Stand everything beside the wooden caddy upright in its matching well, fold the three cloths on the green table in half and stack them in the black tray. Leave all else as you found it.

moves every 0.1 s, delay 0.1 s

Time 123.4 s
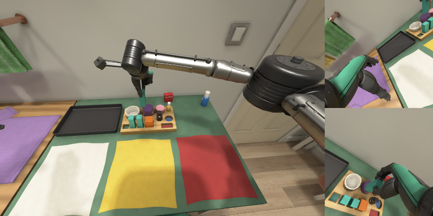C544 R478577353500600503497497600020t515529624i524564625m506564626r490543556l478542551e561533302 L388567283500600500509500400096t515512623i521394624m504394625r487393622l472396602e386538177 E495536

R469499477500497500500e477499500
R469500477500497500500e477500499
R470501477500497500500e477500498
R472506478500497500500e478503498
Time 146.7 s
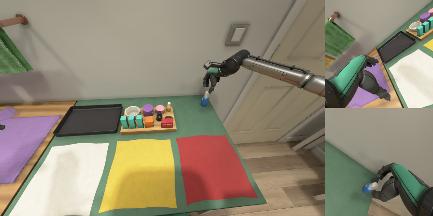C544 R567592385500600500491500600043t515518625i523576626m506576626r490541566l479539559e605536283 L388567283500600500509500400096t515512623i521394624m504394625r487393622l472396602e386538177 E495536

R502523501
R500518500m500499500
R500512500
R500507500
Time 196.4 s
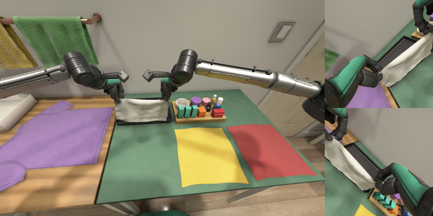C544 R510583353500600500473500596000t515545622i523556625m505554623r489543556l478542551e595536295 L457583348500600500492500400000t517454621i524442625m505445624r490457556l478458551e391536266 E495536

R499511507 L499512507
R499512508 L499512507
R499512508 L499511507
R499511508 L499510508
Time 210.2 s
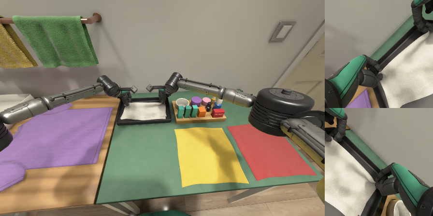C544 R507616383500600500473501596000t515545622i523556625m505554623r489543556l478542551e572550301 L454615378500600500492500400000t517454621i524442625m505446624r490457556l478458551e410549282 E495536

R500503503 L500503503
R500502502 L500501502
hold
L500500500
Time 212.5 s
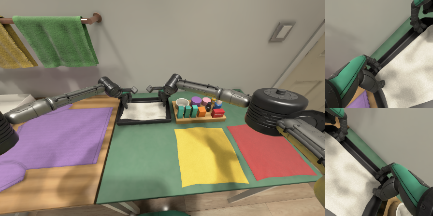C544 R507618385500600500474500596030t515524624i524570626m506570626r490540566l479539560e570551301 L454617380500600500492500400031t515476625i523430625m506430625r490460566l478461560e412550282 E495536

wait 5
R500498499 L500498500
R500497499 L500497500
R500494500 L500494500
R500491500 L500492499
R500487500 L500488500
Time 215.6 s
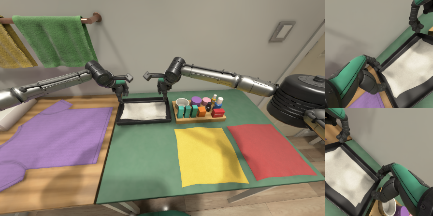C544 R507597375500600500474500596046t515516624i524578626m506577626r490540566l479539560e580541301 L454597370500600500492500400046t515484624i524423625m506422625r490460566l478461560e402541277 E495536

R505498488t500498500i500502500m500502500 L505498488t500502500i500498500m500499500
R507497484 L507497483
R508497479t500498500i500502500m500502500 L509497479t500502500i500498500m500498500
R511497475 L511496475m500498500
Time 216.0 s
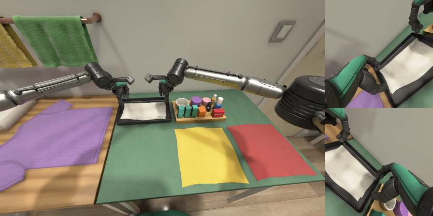C544 R509596369500600500474500596050t515514624i524580626m506579626r490540566l479539560e587541298 L457596364500600500492500400050t515486624i524421625m506421625r490460566l478461560e399541275 E495536

R512497471t500498500i500502500m500502500e524496489 L513496472t500502500i500498500m500497500
R514496468500500500500t500498500e524495488 L514495469t500502500
R514496466t500498500i500502500m500502500e525496486 L515496466t500502500i500498500m500498500
R515496465t500498500m500502500e525497485 L515495465t500502500i500498500m500498500
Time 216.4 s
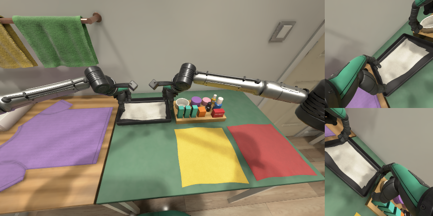C544 R514595358500600501474499596053t515513624i524581626m506581626r490540566l479539560e594540295 L461595354500600501492501400054t515487624i524419625m506418625r490460566l478461560e396541272 E495536

R516496466t500498500i500502500m500502500 L517496466t500503500i500498500m500498500e495496495
R518497467t500497500i500502500m500502500 L518497468i500498500m500498500
R520498468m500502500 L521497469t500502500i500498500m500498500
R523501470499501500500t500498500i500502500m500502500 L524500470t500502500i500498500m500498500
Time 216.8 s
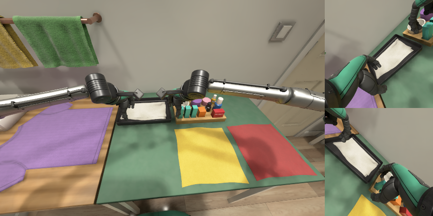C544 R520594345500600501474499596058t515510624i524583626m506583626r490540566l479539560e604539288 L468593340500600501492501400059t515490624i524417625m506416625r490460566l478461560e394540269 E495536

R525501472t500498500i500502500m500502500 L527501472499501500500t500502500i500497500m500498500
R528503475t500498500i500502500m500502500 L529502476t500502500m500498500
R530505478t500498500i499502500m500502500 L530503479t500502500i500498500m500498500e515501515
R532507481t500498500m500502500 L533505481
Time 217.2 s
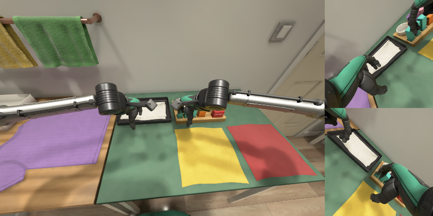C544 R530595334500600501475499597063t515508624i524586626m507586626r490540566l479539560e614539279 L478594330500600500491500400063t515492625i524414625m507414625r490460566l478461560e396541272 E495536

R533508484t500498500i500502500m500502500 L534507483500501500500t500502500i500498500m500498500
R534508486500501500500 L535508487
R535509488t500498500i500502500m500502500 L535509489t500502500m500498500
R535509488500501500500 L536508489500501500500i500499500
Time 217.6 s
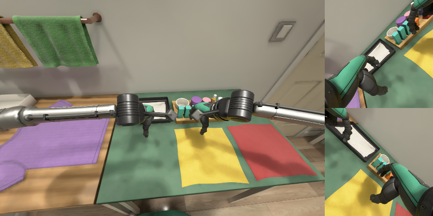C544 R544598328500600501475499597067t515506624i524588626m507588626r490540566l479539560e623539265 L492597324500600500491500400067t515494625i524412625m507412625r490460566l478461560e404543279 E495536

R535510488499501500500t500498500i500502500m500502500 L535508488t500502500i500499500e530505517
R534509489 L535508489500501500500i500499500m500499500e531504516
R534509489t500498500i500502500 L535508489t500502500i500498500m500498500e532506514
R534509489500501500500m500501500 L536509489500501500500e533508512
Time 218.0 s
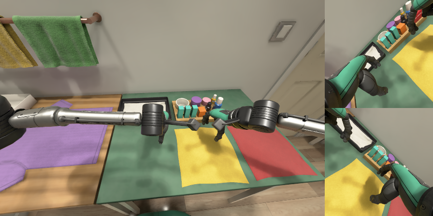C544 R558601323500600500476500597070t515504624i524590626m507590626r490540566l479539560e629537250 L506600319500600500489500401070t515496625i524411625m507411625r490460566l478461560e416546286 E495536

R535509488m500501500 L536509489t500502500i500498500
R535510488m500501500 L535509489
R533512488t500499500i500501500m500501500 L533511489500501500500m500499500
R528516489500501500500 L528515489
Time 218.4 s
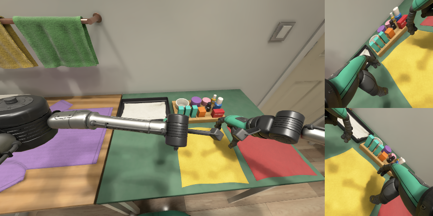C544 R572606318500600501477499597072t515503624i524591626m507591626r490540566l479539560e632534235 L520604315500600499489499401074t515498625i524409625m507409625r490460566l478461560e430550290 E495536

R521521489e500499483 L522520490
R513523491e500502491 L513522490
R506522493 L506522492
R502519495 L501519494501500499500e503506499
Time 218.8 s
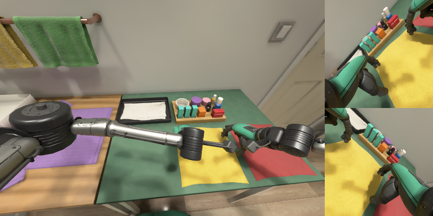C544 R579615314500600501478499597074t514502624i524591626m507591626r490540566l479539560e632533228 L528613311499600499488499401074t515498625i524409625m507408625r490460566l478461560e440556291 E495536

R500515496 L501515496
R499510497 L501509497
R500506498 L500506498
hold
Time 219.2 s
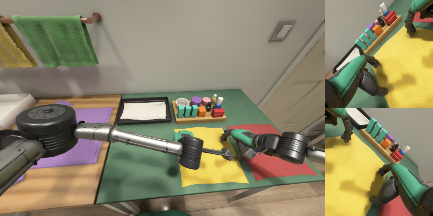C544 R579619313500600501478499597074t514502624i524591626m507591626r490540566l479539560e632533229 L528618310500600500488500401074t515498625i524409625m507408625r490460566l478461560e441556290 E495536

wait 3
L500500500
hold
hold
R500501500 L500500500
R500502500 L500502500
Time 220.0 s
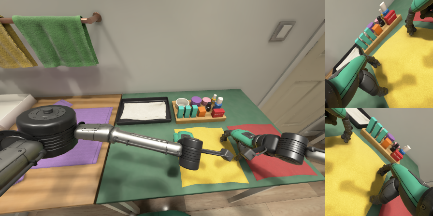C544 R579620313500600501478499597074t514502624i524591626m507591626r490540566l479539560e632534229 L528618310500600500488500401074t515498625i524409625m507408625r490460566l478461560e441557290 E495536

R500503500 L500504500
R500504500 L500504500
R500504500 L500504500
R500504499 L500504500
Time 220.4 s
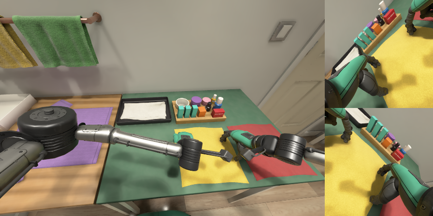C544 R580621313500600501478499597074t514502624i524591626m507591625r490540566l479539560e632534230 L528620310500600500488500401074t515498625i524409625m507408625r490460566l478461560e441558290 E495536

R500504499m500501500 L500504500
Rt501500500 L500504500
Rt501499500m500501500 L500505500
Lt501500500
hold
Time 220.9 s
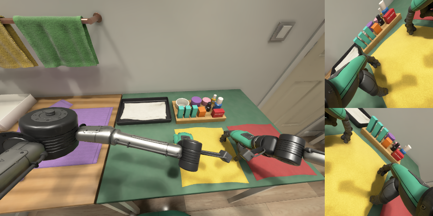C544 R580621313500600501478499597074t514502624i524591626m506591625r490540566l479539560e632534231 L528621310500600501488501401075t514498624i524409625m506409625r490460566l478461560e441558290 E495536

Rm500501501 Lm500499501
L500503499
Rt502499500i500500499
Rm500502501 L500504500
hold
Rt502499500 Lt502500500
hold
Rt502498500 Lm500498501
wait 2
Lt502499500m500499501
Rt503499500 L500503500
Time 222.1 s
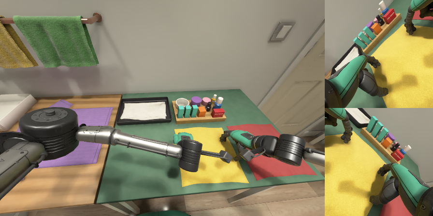C544 R580621313500600501477499597074t515502624i524591625m506591625r490540566l479539560e632534231 L529620310500600501488501401075t515498624i524409625m506409625r490460566l478461560e441558290 E495536

Rt502502500i500497500m500498500 Lt501497500i500502500m500502500
Rt501507500i500495500m500497500 L500504500t501493500i500503500m500503500
Rt501514501i500492501m500493500r500500497l500500497 L500504500500500500500t500484500i499508500m500508499r500500498l501500498
Rt501518500i500491501m500491500l501500497 Lt501474499i499511500m500513499r500500497
R500503500t501519499i500493500m500490499r500500497 Lt501474498i499511500m500513499l501500497
Rt502520498i499493499m500490499r500500497l501501498 Lt502478498i500509499m500508499r500500497
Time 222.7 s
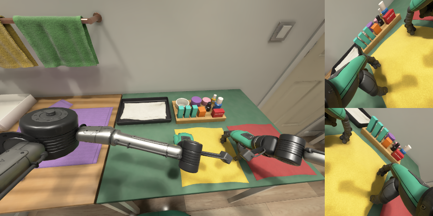C544 R580621313500600501478499597062t514507625i524583626m506586625r490540563l479539557e632534230 L529620309500600501488501401057t514490624i523417626m506418624r490460564l479461558e441558290 E495536

Ri499492499m500493499l500500498 Lt502487498m500504499l500500498
Rt501511499m500495500r500500497l500500498 Lt501499500i500502500m500500501r500500499l500500499
Rt501507500r500500497l500500498 Lt500510501i500497500m500495501r500500502l500500502
Rt500503500i500495500l500501498 L499503500t499515502i500494501m500492502r500499504l500500502
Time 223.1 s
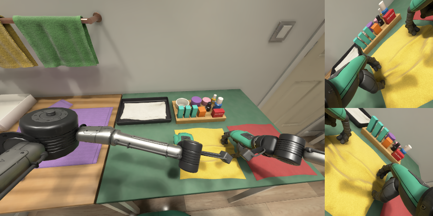C544 R579621313500600501478499597045t515519623i523579625m506578624r490540561l479540555e632534231 L529621310501600501488501401038t516476623i523422625m506423624r490460562l479461556e441558290 E495536

Rt500502500r500501499 Lt499516501i500493500m500493501
Rt500501500m500500501r500502500 Lt499518501i501493500m500494501r500500502l500500502
Ri500498500r500501502l500500501 Lt500518500i501497500
Rt500500501r500500503l500499502 Lt500517500i501500500m500496500
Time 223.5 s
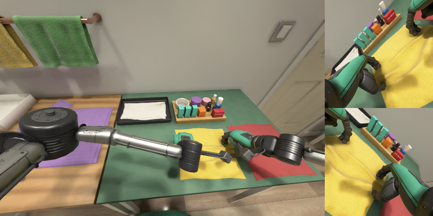C544 R579621313500600501478499597043t515518624i523576625m506576624r490541559l479541553e632534231 L529620310501600501488502401051t515483624i523415625m506417625r491459565l479461558e441558290 E495536

Rl500499503 Lt500515500i500501500
Rr500500503l501499503 Lt500513500m500497500
Lt500504500i499503500m500501500
Rt500498500i500501500m500502500r500500502l500500502 Lt501493500i499504500m500504500
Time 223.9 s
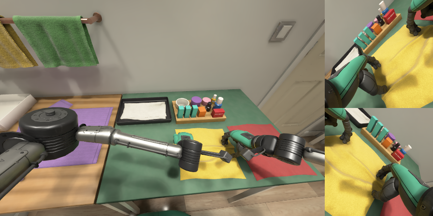C544 R579621313500600500478500597042t515518624i523575625m506576625r490541562l479539557e632534231 L529620310500600501488501401063t515492624i524415625m506414625r491460566l479461559e441558290 E495536

Rt500495500i500505500m500504500r500500502l500500502 Lt501481498i499509500m500509499r499500497l500500498
Rt500493500i500507500m500506500 L499504499t502471496i499512499m500514498
Rt500492500r500500502l500500502 Lt502475496r500500497l501500497
Rt500491500i500505500m500505500 Lt501486498i500509499m500507499r500500497
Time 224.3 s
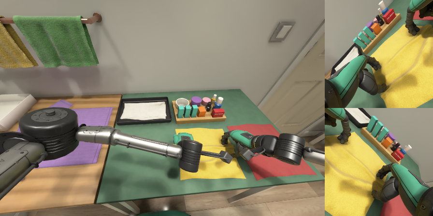C544 R579621313500600501478499597045t515518624i523579625m506579625r490541565l479539559e632534231 L529620310500600501488501401044t515481624i523422625m506422624r490460564l478461558e441558290 E495536

Rt500490500m500504501r500499501 Lt500499500i500508499m500504500l501499498
Rt500490500i501503500m500504501 L499504498t499505502i500506500m500501501r500500497l500500498
Rt500489500 Lt499505502l500500498
Rm500504501 L500504498t499506502r500499498l500500498
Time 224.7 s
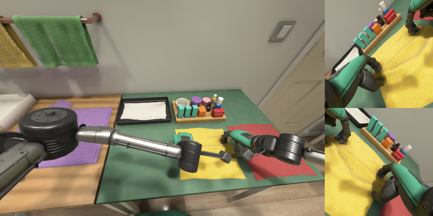C544 R579621313500600501478499597053t515514624i523583625m506582625r490540566l478539560e632534230 L528621310501600502488502401025t516468622i524425625m506430624r490460561l479460555e441558290 E495536

Rt500498501i500498501m500500501 Li500505500m500500501
R501504499t500506500i499497500m500499500l501500499 Lt500507501i500502500m500498501r500499501l500500501
Rt501514500i499494500m500495500r500500498l501500497 Lt500512501i500497500m500494501r500500504
Rt501521498i499491499m500492499r500500497 Lt500516501i500494500m500491500l500501505
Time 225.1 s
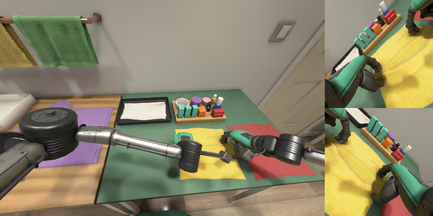C544 R580621313500600501478499597055t515511624i524582625m506582625r490540566l479539559e632534230 L529621310501600502488502401029t515471623i524426625m506429625r490459560l478460554e441558290 E495536

Rt501521497i499492499 Lt500516501i500494500m500491500r500500502
R501503501t501517498m500494499r500500497l500500497 Lt500516501i500494500m500492500r500500502l500500504
Rt501512499i500497500r500500497 Lt500516501r500500502
Rt500504500 Lt500517501i500495500m500496501
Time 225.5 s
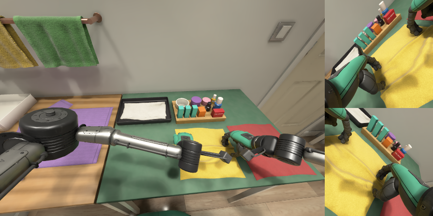C544 R579621313500600500478500597034t515525623i523574624m506573624r491540562l479539555e632534231 L529621311501600502488502401045t515480623i524421625m506419625r490459564l478461559e441558290 E495536

Rt500501500m500499501r500500497l500501498 Lt500517501r500500502
Rt500501500r499501498 Lt500517501
Rm500500501r499501499 Lt500508501i500502500m500501500
Rt500498501i500501501m500502501r500500501l500500501 L499504498t500498500
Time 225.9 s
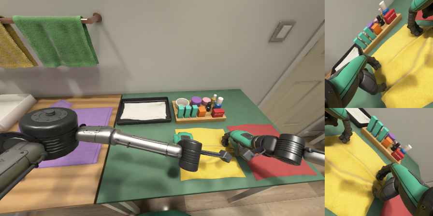C544 R580621313500600500478500597034t515524624i523573625m506572625r490540559l479540553e632534230 L529620310501600501488501401052t515484624i524417625m506418625r490460566l478461560e441558290 E495536

Rt500495501i501504501m500504501r500499503l501498503 Lt500489499i500506500m500505499r500500498l501500498
Rt500492501i501505501m500506501r500500506l500499505 Lt501481497i499509499m500509498r500500497
Rt500491500i501506500 Lt501481496i499509499m500511498l501500497
R500504500t499490500i500505500m500505500l500500503 Lt501486498r500500497
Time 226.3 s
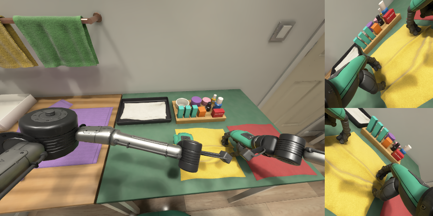C544 R580621313500600501478499597038t516522624i524575625m506575625r490540564l478539558e632534231 L528621310501600501488501401030t516470622i523424625m506426623r490460563l479460557e441558290 E495536

Rt499489500i500505500m500505500r500500502 L500504500t500497500i500505500m500503500r500500497l501500498
Rt499489501i500505500r500500501 Lt499504502m500500501l500500498
Rt499489501m500505501 L499504499t499505502r500500497l500500498
Lt499505501m500500501l500500498
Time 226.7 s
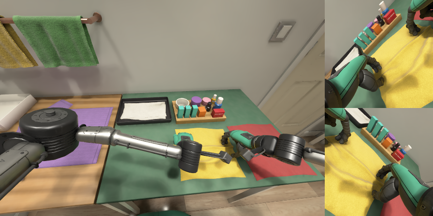C544 R579621313500600501478499597045t515518624i524578625m506578625r490540566l479539559e632534231 L529621310501600502488502401026t516468622i523425625m506428624r490460561l479460555e441558290 E495536

R501503499t500496501i500499500m500500501 Lt500505501i500502500m500500501r499499499
Rt500503500m500499500 Lt499507502m500499501r499499501l500500501
Rt501511499i500494500m500495499r500501498l500501498 Lt499511502i500499501m500497501r500500502l500501502
R501504499t501519496i499491499m500491498r500500497l501500497 Lt499513502i500498501m500495501r500499504l500501505
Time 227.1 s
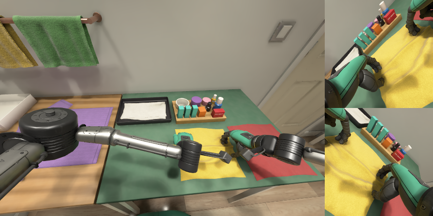C544 R579621313500600501478499597045t515519624i524579625m506579625r490540566l479539559e632534231 L529621310501600502488502401026t516469623i523426625m506429625r490459560l479460554e441558290 E495536

Ri499491499r500500497l501501497 Lt499515502r500500504
Rt501512498r500500497l501501498 Lt499515501i500498500m500496500l500499503
Rt500500501i500494500m500498501r500500497l501500498 Lt499515501m500496500r500500502l500500502
Rt499495502i500496500m500500501r500500497l500500498 Lt500516501i501497500r500500502
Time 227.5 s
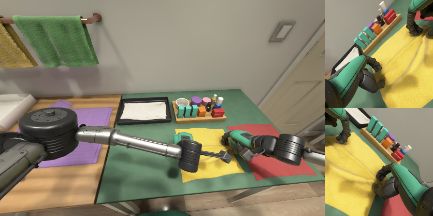C544 R579621313500600501477499597022t516535621i523574625m506570623r490540562l479540556e632534231 L529620310501600502488502401035t515475623i523426625m506425625r490459564l478461559e441558290 E495536

R501504498t499495502r500500497l500500498 L499504498499500501500t500516501
Rt500496502r500501498 Lt500516501i501496500m500498501r500501501
Rt500496501m500501501 Lt499515501
Rt500495501i500497500r500501501l500500501 Lm500499501
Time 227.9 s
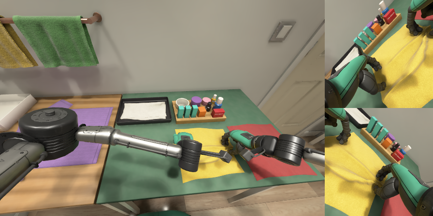C544 R579621313500600502478498597025t515532623i524574625m506570624r490541559l479540554e632534230 L528620310500600501488501401045t515482624i524423625m507423625r490460566l478461560e441558290 E495536

Rr500500502l500500502 Lt499512501
Rr500500503l500500503 Lt500501501i499501500m500501500
Rt500495501r500500503 Lt500493500i499504500m500503500r500500498l501499498
Rl500499502 Lt500487498i499507499m500505498r500500497
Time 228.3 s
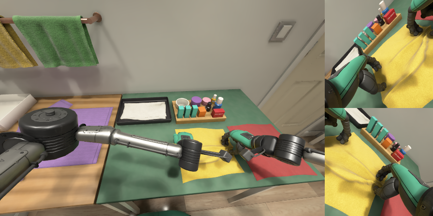C544 R579621313500600502478498597026t515531623i524574625m506570625r490541562l479540556e632534230 L528620310500600501488501401044t515482624i524423625m506424625r490460566l478461560e441558290 E495536

Rr500500502 L500504499m500506498r500500497l501499497
Rt500495501l500500501 Lt500492499i500503500m500504499r500500497l501500497
Ri500497500 L499503502500500500500t501494500m500501501r500500497
Rm500501500r500500501l501500501 Lt501496500r500500497l500500498
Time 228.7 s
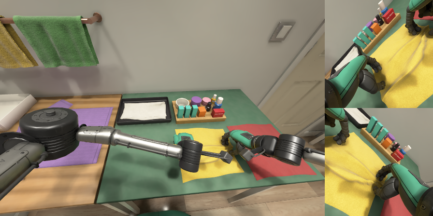C544 R579621313500600502478498597027t515530623i524574625m506570625r490541564l478539558e632534231 L529620309500600500488500401034t515478624i523429625m506429624r490460562l479460556e441558290 E495536

Lt501492499i500502500m500502500r500500497l500500498
Lt500493499r500499498l500500498
Lt501489498i500503499m500503499r500499498l500499498
Li500503500
Lt501485497i499506499m500505499r500499499l500499499
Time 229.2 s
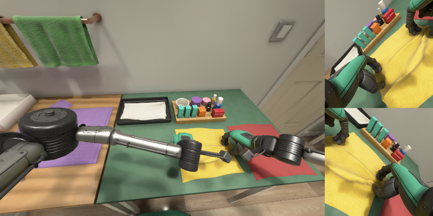C544 R579621313500600502478498597028t516530623i524574625m506571625r490541565l479539558e632534231 L528620310500600500487500401030t515476624i523431624m506432624r490459558l479460553e441558290 E495536

Lt501483496i499507499m499506499r499499499l500499499
Lt501483495i499509498m499508498
L499503499t501490497r500499499l500499499
L500504499t500499500i500505499m500502500r500499499
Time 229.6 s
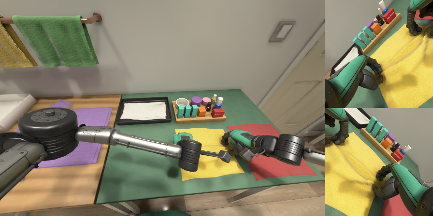C544 R579621313500600502478498597028t516529623i524574625m506571625r490541565l479539558e632534230 L528621310500600501488501401004t516457619i523437624m506439622r490458557l478459552e441558290 E495536

Lt499506503i500501501m501499502r500499499l500500499
Lt499509504i500500501m501498502
Lt499508503
Li501500501m500499501r500500501l501500501
